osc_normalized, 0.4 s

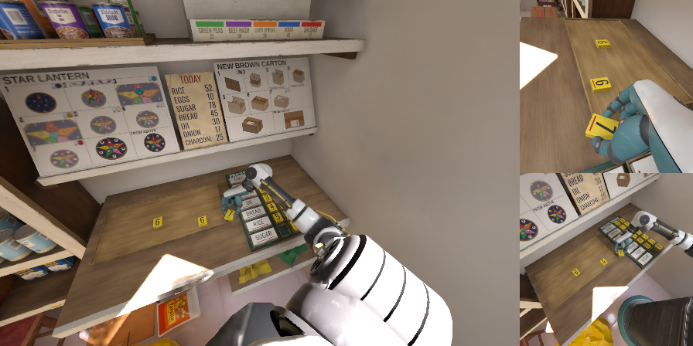R 456 -292 59, -21 41 -89, 87 50 2, 17, tips 15 25 124, 15 69 125, 7 45 63, -10 42 56, -22 42 51. Base. Head -45 40. Camera 52 -65 660, 54 -54 -65, -71 -71 0

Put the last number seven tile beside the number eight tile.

[-0.490, -0.303, -0.001, 0.008, 0.006, 0.403, 0.96, 0.000, 0.000, 0.000, 0.000, 0.000, 0.000, 0.000, 0.000, 0.000, 0.000, 0.000, 0.000, 0.000, 0.000, 0.000, 0.000, 0.000, 0.000, 0.000, 0.000]
